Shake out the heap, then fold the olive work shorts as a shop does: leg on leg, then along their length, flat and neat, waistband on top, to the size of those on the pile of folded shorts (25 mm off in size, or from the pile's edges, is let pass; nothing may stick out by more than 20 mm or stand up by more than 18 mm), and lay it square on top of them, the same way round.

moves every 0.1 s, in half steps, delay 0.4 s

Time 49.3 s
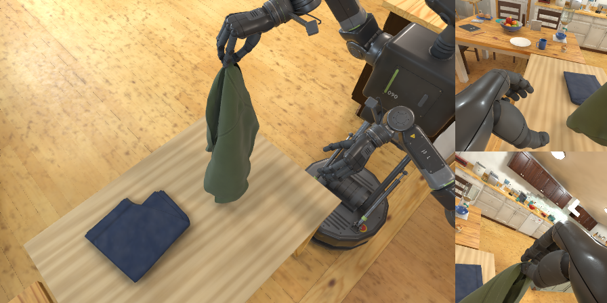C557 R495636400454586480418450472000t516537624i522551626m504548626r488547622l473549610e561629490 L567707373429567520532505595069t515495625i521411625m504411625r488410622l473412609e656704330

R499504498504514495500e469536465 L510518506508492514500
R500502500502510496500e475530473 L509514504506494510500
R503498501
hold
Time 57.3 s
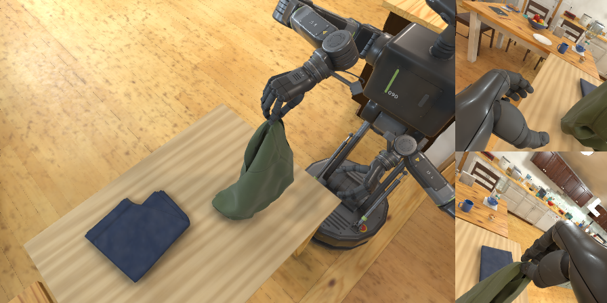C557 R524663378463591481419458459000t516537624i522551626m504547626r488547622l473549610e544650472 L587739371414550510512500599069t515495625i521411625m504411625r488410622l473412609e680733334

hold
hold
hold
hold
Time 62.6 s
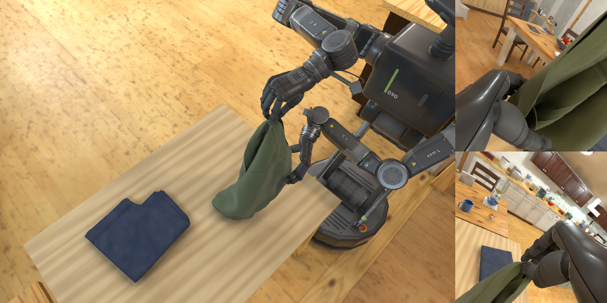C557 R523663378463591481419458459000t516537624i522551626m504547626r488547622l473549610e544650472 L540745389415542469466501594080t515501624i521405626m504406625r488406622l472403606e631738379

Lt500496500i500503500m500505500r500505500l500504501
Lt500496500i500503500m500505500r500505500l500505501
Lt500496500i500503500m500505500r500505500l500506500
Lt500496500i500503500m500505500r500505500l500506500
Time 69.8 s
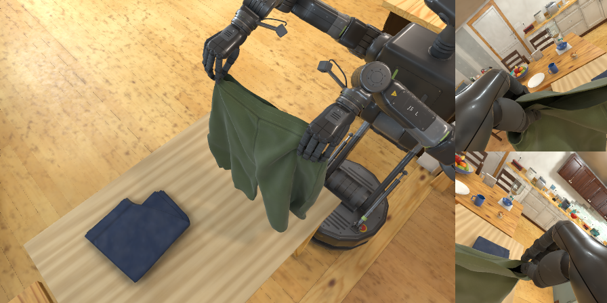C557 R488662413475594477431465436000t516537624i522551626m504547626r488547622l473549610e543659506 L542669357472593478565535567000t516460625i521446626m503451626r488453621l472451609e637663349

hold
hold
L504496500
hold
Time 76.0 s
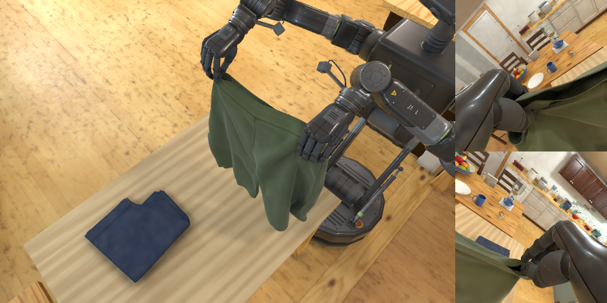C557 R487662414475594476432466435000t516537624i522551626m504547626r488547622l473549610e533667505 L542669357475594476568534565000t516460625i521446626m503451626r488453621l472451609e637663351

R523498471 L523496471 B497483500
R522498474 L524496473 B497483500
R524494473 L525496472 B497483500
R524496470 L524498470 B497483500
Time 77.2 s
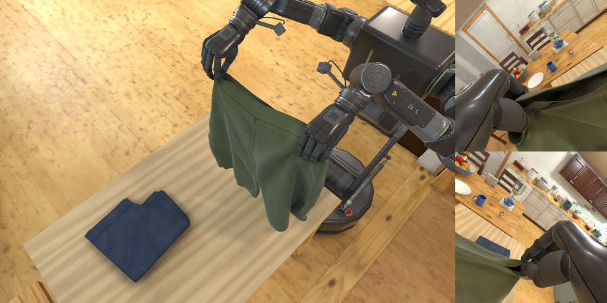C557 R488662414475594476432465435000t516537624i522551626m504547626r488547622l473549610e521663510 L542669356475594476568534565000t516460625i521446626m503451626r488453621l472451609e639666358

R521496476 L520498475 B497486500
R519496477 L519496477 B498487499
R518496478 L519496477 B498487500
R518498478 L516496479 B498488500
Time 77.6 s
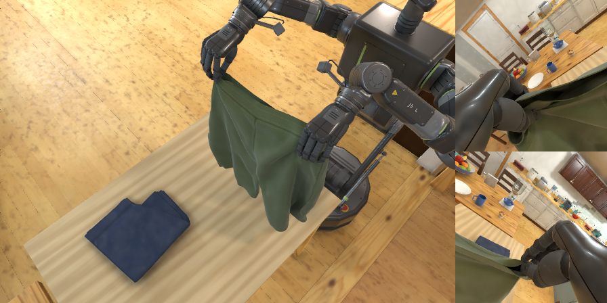C557 R488662413475594476432466435000t516537624i522551626m504547626r488547622l473549610e518662511 L543669356475594476568534565000t516460625i521446626m503451626r488453621l472451609e639667362

R515498482 L515498482 B498489500
R515496487 L516496484 B498490500
R515496487 L514498485 B498491500
R512496489 L512498489 B499493500
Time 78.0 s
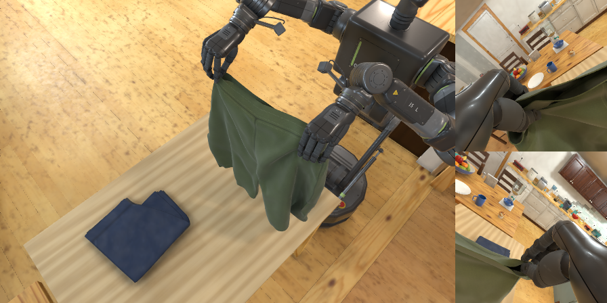C557 R488662413475594476432466435000t516537624i522551626m504547626r488547622l473549610e516661512 L543669356475594476568534565000t516460625i521446626m503451626r488453621l472451609e640669364

R508496491 L511496491 B499494500
R508498491 L508496491 B499495500
R506498494e499506489 L508498493
R506496499 B500498500
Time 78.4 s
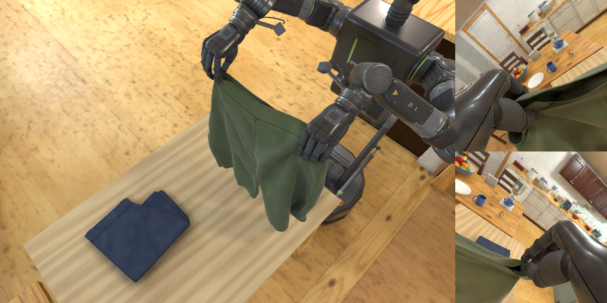C557 R488662414475594476432466435000t516537624i522551626m504547626r488547622l473549610e515660512 L543669357475594476568534565000t516460625i521446626m503451626r488453621l472451609e640669366

hold
hold
hold
hold
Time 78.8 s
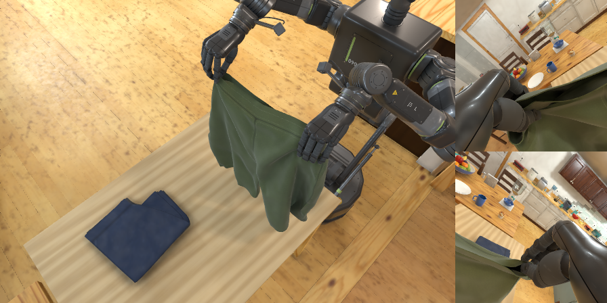C557 R488662413475594476432466435000t516537624i522551626m504547626r488547622l473549610e514660512 L543669356475594476568534565000t516460625i521446626m503451626r488453621l472451609e640670367

hold
hold
hold
hold
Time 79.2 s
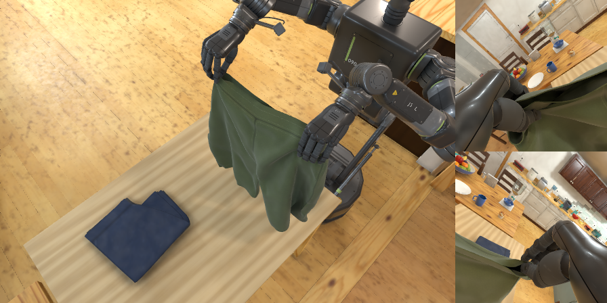C557 R488662413475594476432466435000t516537624i522551626m504547626r488547622l473549610e514660512 L543669356475594476568534565000t516460625i521446626m503451626r488453621l472451609e640670367

L503498501
hold
hold
hold
hold
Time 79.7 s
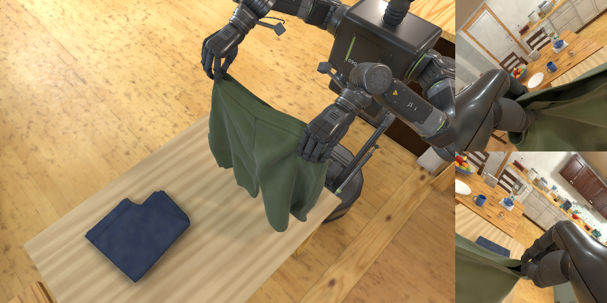C557 R488662413475594476432466435000t516537624i522551626m504547626r488547622l473549610e514660512 L543669356475594476568534565000t516460625i521446626m503451626r488453621l472451609e640670367

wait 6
R502496503 L502496503
R502498515497496502500e497500523 L499498514499500503500
R501500530491494505500e494500547 L494500526496500505500
R498500545487490510500e493504573 L489502541494500506500
R497502555485488511500e496508585 L486502552492500507500
R495504560484486509500e499514591 L483502556492500507500
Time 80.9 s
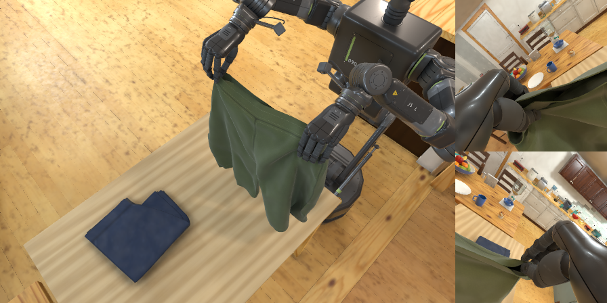C557 R488662414475594475433465435000t516537624i522551626m504547626r488547622l473549610e513660514 L542669357475594476568535565000t516460625i521446626m503451626r488453621l472451609e640670367

R497506559484486509500e502520589 L484504553492500507500
R498504557485486511500e506520584 L483504551493500508500
R498504554485486511500e511522584 L485504550493500508500
R498504554484486512500e514526582 L488504551493500508500
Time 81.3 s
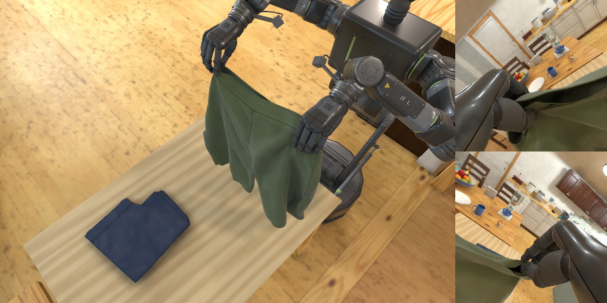C557 R486663424471589464440454434000t516537624i522551626m504547626r488547622l473549610e513661530 L539670366471591471566541563000t516460625i521446626m503451626r488453621l472451609e637670368

R499504556483488510500e518530580 L488504551493502508500
R499504556484488509500e522528575 L486504552492502507500
R498504557485486511500e524532571 L485504550492500507500
R497504555485486511500e525538568 L485502550493500508500
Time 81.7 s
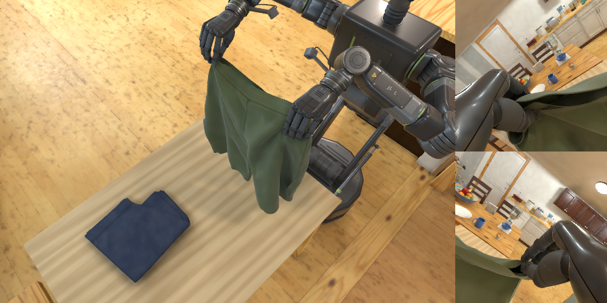C557 R485664436468581450452441435000t516538624i522551626m504547626r488547622l473549610e515666548 L535672378465587466563549560000t516460625i521446626m503451626r488453621l472451609e632670370

R497504555485486511500e528538565 L485502550493500508500
R498506554485486511500e529540559 L486504552493500508500
R498506554485486511500e532540556 L488504551492500509500
R497506555484486509500 L487504549492500509500
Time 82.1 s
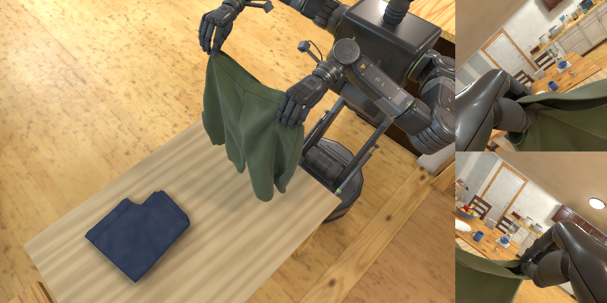C557 R484665446467573440461432438000t517538624i522551626m504547626r488547622l473549610e519673563 L531673387461584463561554558000t516460625i521446626m503451626r488453621l472451609e626670373

R497502552484486509500 L487504549492500507500
R498502540486490508500 L491504540494500506500
R500502528491494508500 L493502527496500505500
R502500512496496505500 L500500512
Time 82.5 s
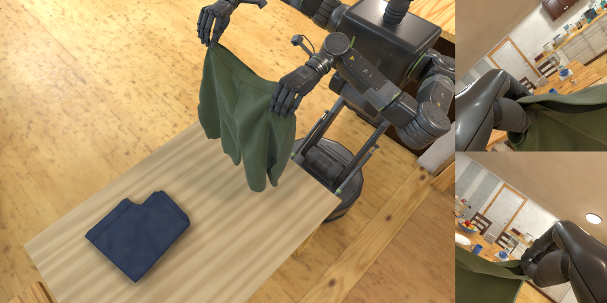C557 R483667458469563428474422443000t517538624i522551626m504547626r488547622l473549610e526681574 L527674398455579458557562554000t516460625i521446626m503451626r488453621l472451609e620670378

hold
hold
L503496498
hold
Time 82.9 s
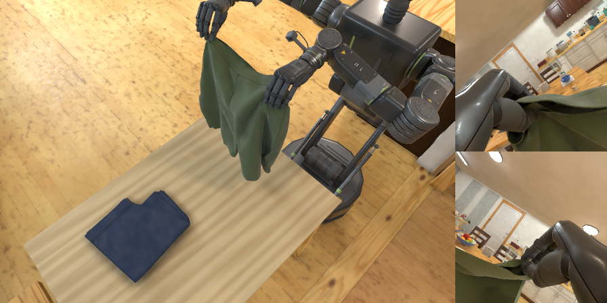C557 R482667463470557424479418447000t517538624i522551626m504547626r488547622l473549610e529687579 L525675403454577456556564553000t516460625i521446626m503451626r488453621l472451609e616670381

hold
hold
hold
hold
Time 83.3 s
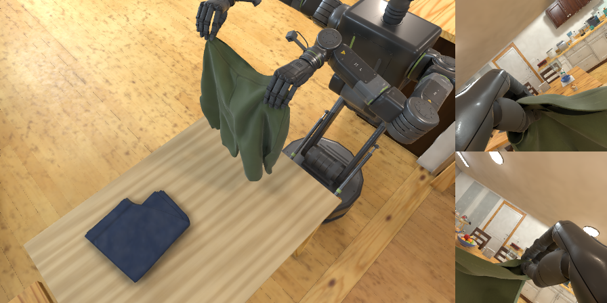C557 R482667463470557424479418447000t517538624i522551626m504547626r488547622l473549610e529687579 L525675403454577456556564553000t516460625i521446626m503451626r488453621l472451609e616670381

hold
hold
hold
hold
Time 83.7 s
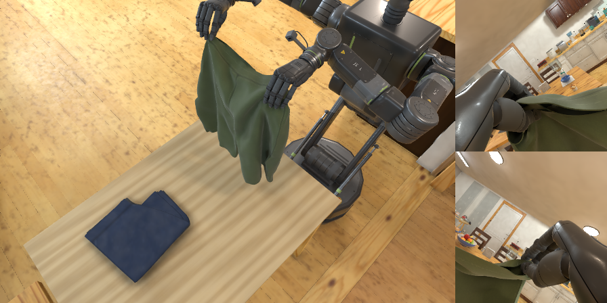C557 R482667463470557424479418447000t517538624i522551626m504547626r488547622l473549610e529687579 L525675403454577456556564553000t516460625i521446626m503451626r488453621l472451609e616670381

hold
hold
hold
hold
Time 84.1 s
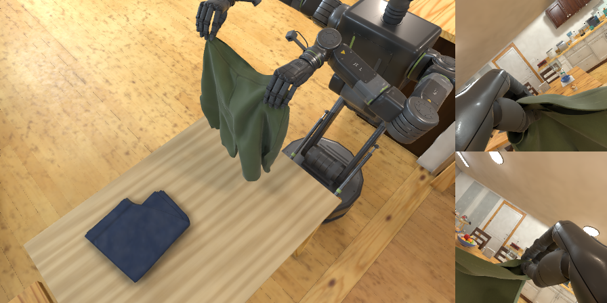C557 R482667463470557424479418447000t517538624i522551626m504547626r488547622l473549610e529687579 L525675403454577456556564553000t516460625i521446626m503451626r488453621l472451609e616670381

hold
hold
hold
hold
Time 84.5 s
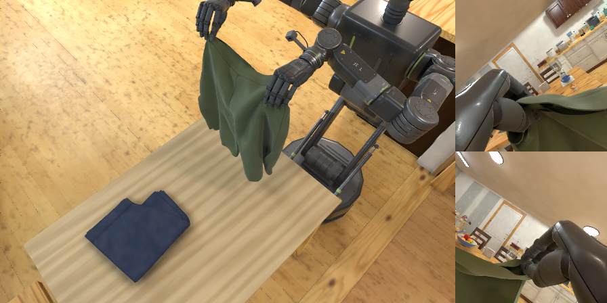C557 R482667463470557424479418447000t517538624i522551626m504547626r488547622l473549610e529687579 L525675403454577456556564553000t516460625i521446626m503451626r488453621l472451609e616670381

hold
hold
hold
hold
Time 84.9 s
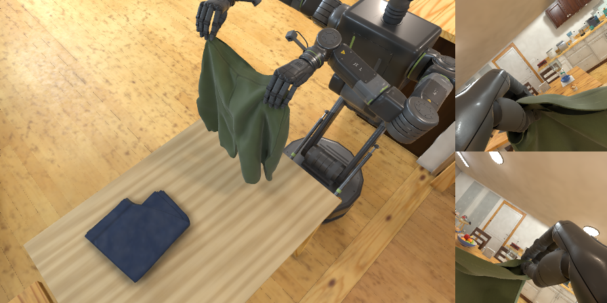C557 R482667463470557424479418447000t517538624i522551626m504547626r488547622l473549610e529687579 L525675403454577456556564553000t516460625i521446626m503451626r488453621l472451609e616670381

hold
hold
hold
hold
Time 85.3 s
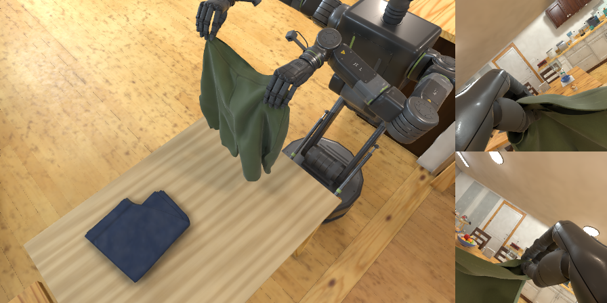C557 R482667463470557424479418447000t517538624i522551626m504547626r488547622l473549610e529687579 L525675403454577456556564553000t516460625i521446626m503451626r488453621l472451609e616670381

hold
hold
hold
hold
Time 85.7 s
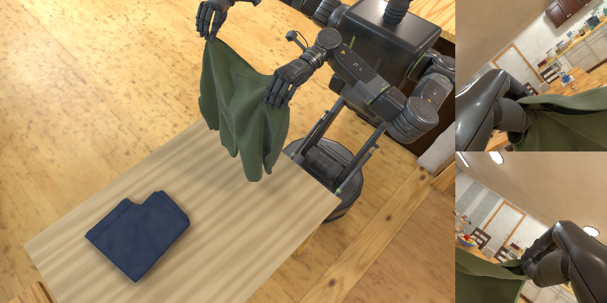C557 R482667463470557424479418447000t517538624i522551626m504547626r488547622l473549610e529687579 L525675403454577456556564553000t516460625i521446626m503451626r488453621l472451609e616670381

hold
hold
hold
hold
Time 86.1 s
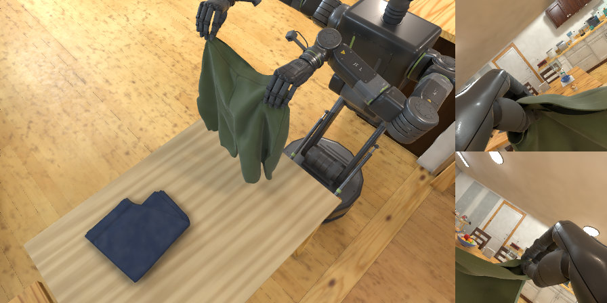C557 R482667463470557424479418447000t517538624i522551626m504547626r488547622l473549610e529687579 L525675403454577456556564553000t516460625i521446626m503451626r488453621l472451609e616670381

hold
R505496497
R507496492499500498500
R507498484
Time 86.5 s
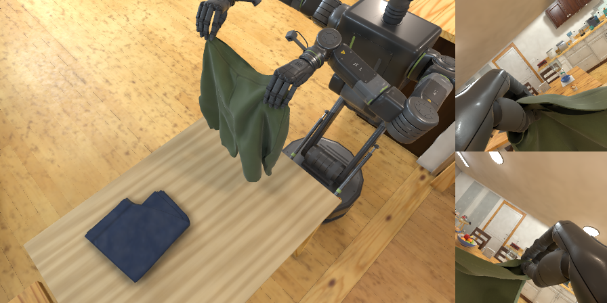C557 R482667463470557424479418447000t517538624i522551626m504547626r488547622l473549610e529687579 L525675403454577456556564553000t516460625i521446626m503451626r488453621l472451609e616670381

R509498479497498499500
R509496476
R508496474497498499500e492480491 Le499500503
R509496472e494472490
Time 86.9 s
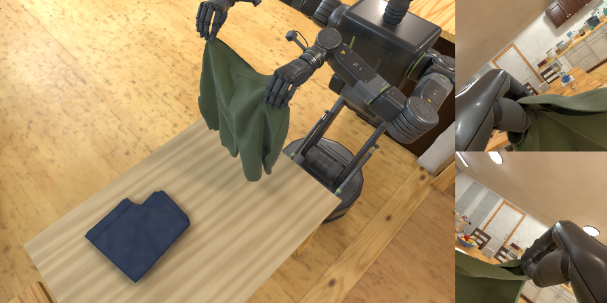C557 R482667461470557423478418447000t517538624i522551626m504547626r488547622l473549610e529686578 L525675403454577456556564553000t516460625i521446626m503451626r488453621l472451609e616670381

R512494472e497468490
R513496474498498501500e499468494
R511496482e502462492
R509494488499498503500e507456496
